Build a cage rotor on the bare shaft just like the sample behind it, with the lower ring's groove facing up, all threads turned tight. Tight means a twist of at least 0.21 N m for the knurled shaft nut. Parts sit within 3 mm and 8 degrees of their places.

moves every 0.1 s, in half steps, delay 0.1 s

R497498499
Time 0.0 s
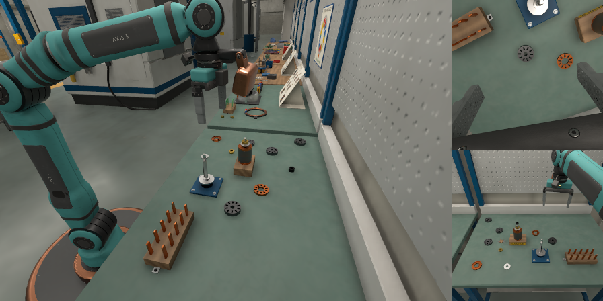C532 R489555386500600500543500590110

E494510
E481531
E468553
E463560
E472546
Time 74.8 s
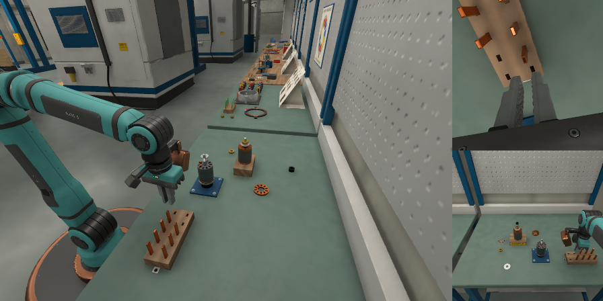C532 R452615359500600501405500531012

R493534483498492501500
hold
hold
hold
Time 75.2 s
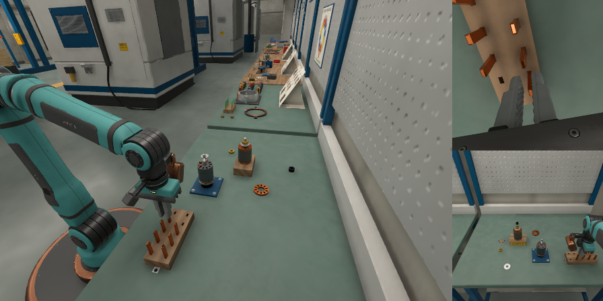C532 R450621353500600501403500523012

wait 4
R500498502
hold
hold
R498498500500500500488
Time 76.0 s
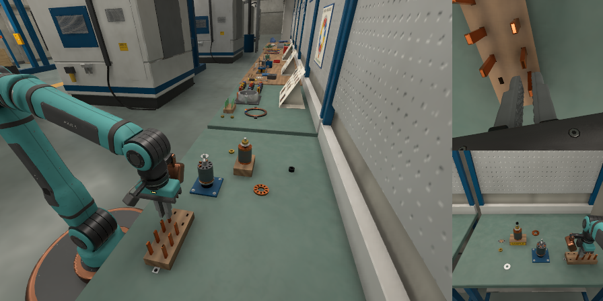C532 R451621353500600500403500523012

hold
hold
hold
R498480500
R498448500
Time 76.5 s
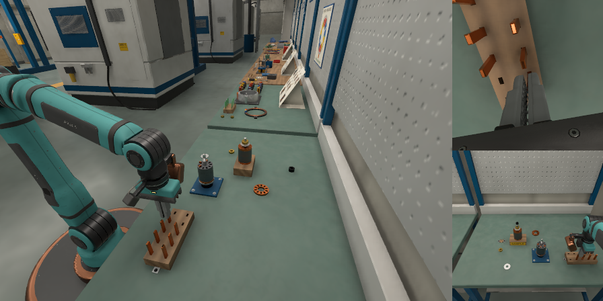C532 R451621353500600500403500523004

R504416509500496498500
R511394522500492500500
R530398548500480500500
R550416577500468500500
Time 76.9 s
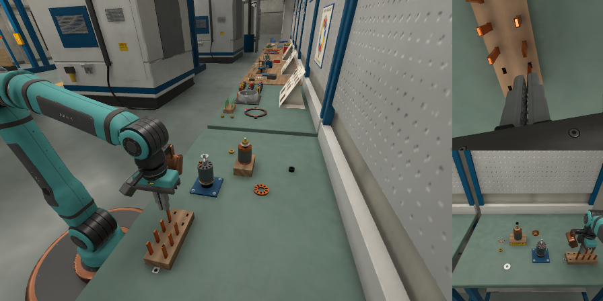C532 R451611354500600500402500522004

R565438603500458500500
R575454618500452500500
R578460625502450500500
R580460628502448500500
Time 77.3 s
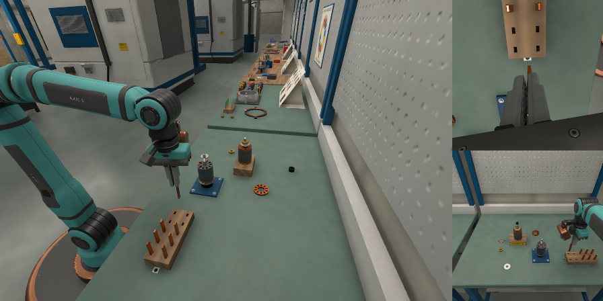C532 R460600367500600499400500503004

R579460627502450500500
R577460625502450500500
R568474608502456498500
R550494582502466499500
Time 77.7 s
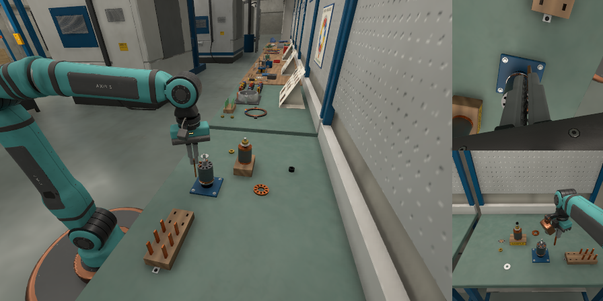C532 R472594387500600499403500476004

R532510552
R514512526500490500500
R504506510500496500500
hold
